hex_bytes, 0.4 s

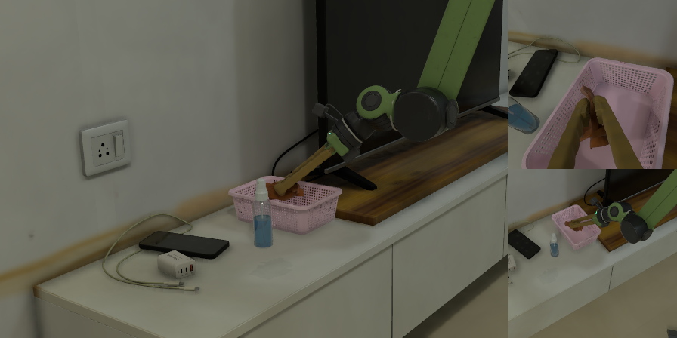R 40 483 1566, -78 63 7, 10 1 100, 3. Camera 563, -1 27 96, 100 4 0

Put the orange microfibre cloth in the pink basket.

72C96AA2B6B87C791CFFF
